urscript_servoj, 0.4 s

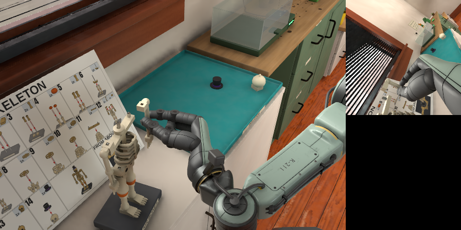R joints -65 5 74 -90 -100 -164, 480 251 230, 100 5 8, 6 -100 -5, 0, tips 20 44 149, 22 68 150, 8 53 80, -13 50 70. Torso joints 748. Camera 165 718 694, 38 -68 -63, -87 -49 0
servoj([-1.1415, 0.0864, 1.2889, -1.5721, -1.7384, -2.8562])
rq_move(255)
set_thumb([0.020, 0.044, 0.149])
set_index([0.022, 0.068, 0.150])
set_middle([0.008, 0.053, 0.080])
set_ring([-0.013, 0.050, 0.070])
set_torso([0.748])

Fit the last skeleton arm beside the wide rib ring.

servoj([-1.1121, 0.1395, 1.1900, -1.6331, -1.7220, -2.8763])
set_thumb([0.020, 0.050, 0.147])
set_index([0.023, 0.062, 0.149])
set_middle([0.008, 0.053, 0.079])
set_ring([-0.013, 0.050, 0.071])
